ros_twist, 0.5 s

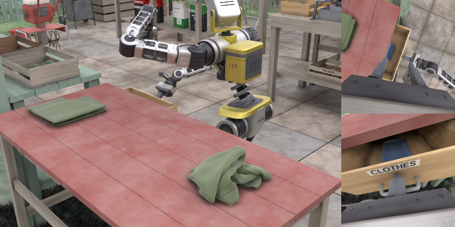R 432 112 724, 9 84 -53, 99 -11 0, 0. L 439 170 1032, 26 1 -97, 1 -100 -1, 55. Base. Camera -1132 1641 1609, 63 -67 -40, -74 -68 -3

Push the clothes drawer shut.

right_twist: {linear: {x: 0.007, y: 0.070, z: 0.000}, angular: {x: 0.00, y: 0.00, z: 0.00}}
right_gripper: {position: 0.000}
left_twist: {linear: {x: 0.000, y: 0.000, z: 0.000}, angular: {x: 0.00, y: 0.00, z: 0.00}}
left_gripper: {position: 0.055}
cmd_vel: {linear: {x: 0.000, y: 0.000}, angular: {z: 0.000}}
